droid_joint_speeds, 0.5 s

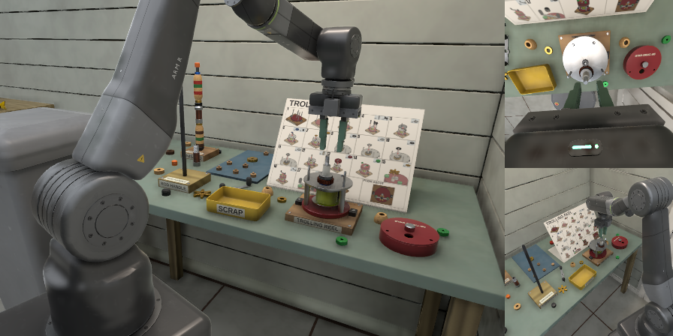R joints 0 36 72 0 72 -16, 601 -63 200, 0 -1 -100, 29 -96 1, 29. Torso joints 362. Base. Camera -113 -454 417, 70 63 -33, 67 -74 2

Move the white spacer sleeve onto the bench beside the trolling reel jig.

[-0.02, 0.09, 0.13, 0.00, -0.22, 0.02, 0.73, 0.000, 0.000, 0.000, 0.000]
